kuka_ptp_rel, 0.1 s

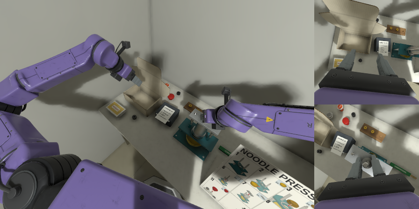R joints 144 34 44 132 72 53 62, 453 -93 247, 48 14 -87, 30 -96 0, 30. L joints 112 79 85 122 66 88 -4, 500 276 323, 46 -20 -87, -39 -92 0, 64. Torso joints 744. Base. Camera 121 25 693, 58 20 -79, 33 -94 0

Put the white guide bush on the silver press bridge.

R: GRIP(40.3)
